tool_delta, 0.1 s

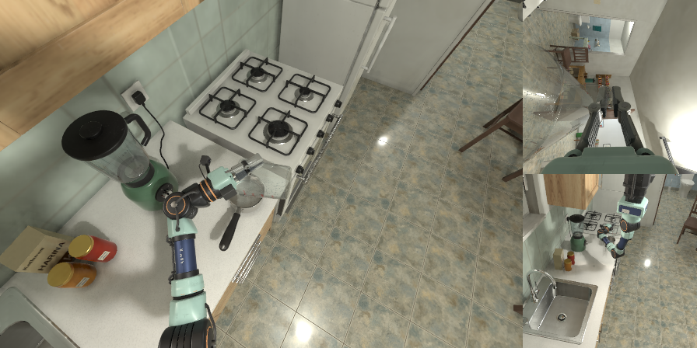R -12 519 307, 84 -12 52, -17 -98 4, 8. Base. Camera 1701, 0 89 46, 100 0 0

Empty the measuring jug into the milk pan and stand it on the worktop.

R499499501500500500492
